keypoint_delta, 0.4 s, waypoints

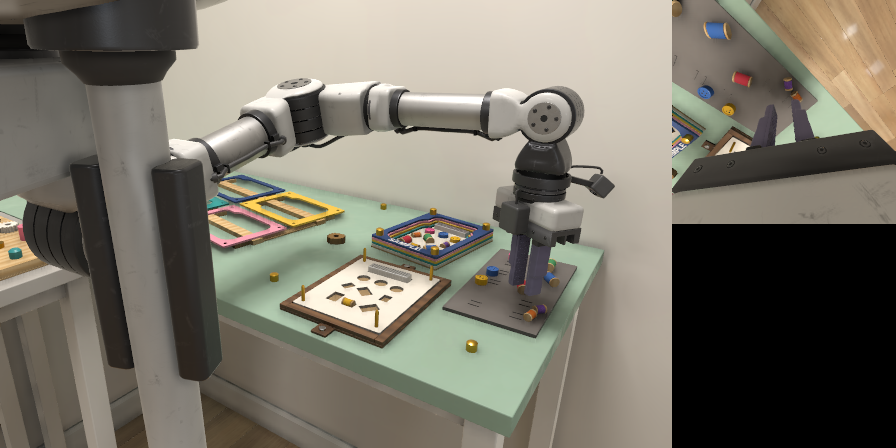R 261 316 639, -1 100 -1, 36 0 -93, 22. Base. Camera 371, 0 35 94, 100 -1 0

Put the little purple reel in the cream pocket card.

R526508499504499502499499500 B500500500
